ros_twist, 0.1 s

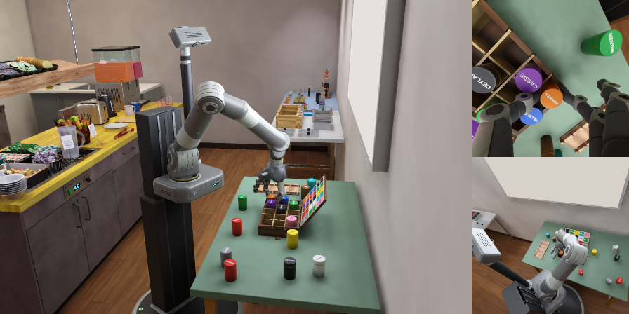R 364 266 77, -14 4 -99, -96 24 14, 42, tips 0 -32 175, 30 95 176, 0 33 178, -30 95 176. Base. Camera 1391 -1097 864, -64 70 -33, 74 67 -3

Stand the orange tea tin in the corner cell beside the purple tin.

twist: {linear: {x: 0.000, y: 0.015, z: 0.135}, angular: {x: -0.01, y: -0.02, z: -0.13}}
gripper: {position: 0.057}
thumb: {thumb_x: 0.000, thumb_y: -0.017, thumb_z: 0.004}
index: {index_x: 0.000, index_y: 0.091, index_z: -0.051}
middle: {middle_x: 0.000, middle_y: 0.017, middle_z: 0.004}
ring: {ring_x: 0.000, ring_y: 0.075, ring_z: -0.040}
cmd_vel: {linear: {x: 0.000, y: 0.000}, angular: {z: 0.00}}
